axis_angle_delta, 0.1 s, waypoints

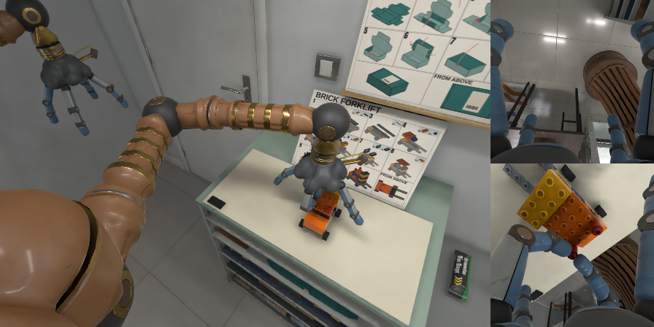R 296 -715 135, 0 1 -100, -60 80 0, 11, tips 0 -15 163, 129 0 171, 0 16 163, -127 0 171. L 745 -120 335, 0 0 -100, 0 -100 0, 195, tips 0 110 179, 110 0 179, 0 -110 179, -110 0 179. Base. Camera -73 -448 748, 69 -14 -71, -29 -95 -9

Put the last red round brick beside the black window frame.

right position: 0.1 0.0 -0.2; rotation: 0.07 -1.00 -0.01 1.3; gripper: 0.0; thumb: 0.0 0.2 -0.2; index: 0.6 0.0 -0.5; middle: 0.0 -0.5 -0.3; ring: 0.0 0.0 0.0
left position: 0.0 0.1 0.0; rotation: -0.95 -0.31 0.02 0.2
base: 0.0 0.0 0.0
